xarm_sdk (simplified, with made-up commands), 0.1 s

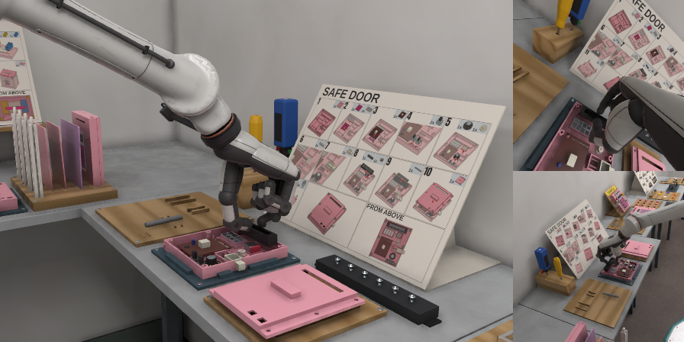R 386 -533 27, 0 1 -100, 53 -85 -1, 4, tips 25 49 155, 26 84 157, 9 63 90, -15 60 80, -31 60 72. Base. Camera -509 -517 362, 97 -2 -25, -2 -100 1
arm.set_servo_cartesian([385.9, -533.4, 27.1, -179.7, -0.3, 32.3])
arm.set_gripper_position(24)
arm.move_thumb(24.6, 48.5, 154.9)
arm.move_index(25.7, 83.7, 156.7)
arm.move_middle(9.3, 63.5, 89.7)
arm.move_ring(-14.5, 60.1, 79.9)
arm.move_little(-31.3, 59.6, 72.4)
base.move(0.0, 0.0, 0.0)

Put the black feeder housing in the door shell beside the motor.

arm.set_servo_cartesian([385.5, -533.7, 27.2, -179.5, -0.1, 32.3])
arm.set_gripper_position(0)
arm.move_thumb(24.6, 53.2, 153.0)
arm.move_index(26.4, 79.5, 154.6)
arm.move_middle(9.3, 63.6, 89.7)
arm.move_ring(-14.9, 60.4, 79.8)
arm.move_little(-30.6, 59.6, 72.1)
base.move(0.1, 0.2, 0.0)
